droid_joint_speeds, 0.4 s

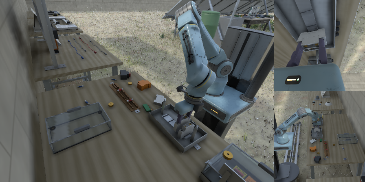R joints 22 45 62 112 -67 64 -42, 497 161 85, 0 0 -100, -100 0 0, 44. Torso joints 508. Base. Camera 955 434 524, -46 -69 -56, -85 53 5

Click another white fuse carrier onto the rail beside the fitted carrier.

[-0.03, 0.01, -0.01, -0.01, -0.01, -0.01, 0.02, 0.52, 0.000, 0.000, 0.000, 0.000]
